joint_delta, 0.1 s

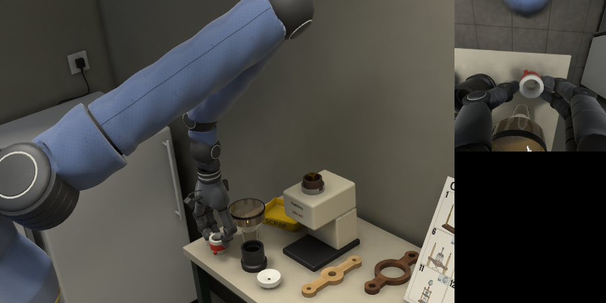R joints -48 129 17 126 -45 0 102, 560 -428 48, 1 1 -100, 68 73 1, 40, tips 0 -31 177, 15 32 178, -15 30 178. Torso joints 667. Camera -823 -811 1008, 87 21 -45, 17 -98 -12

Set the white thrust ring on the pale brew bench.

R515502500506490507509505t500497500i500503500m500504500
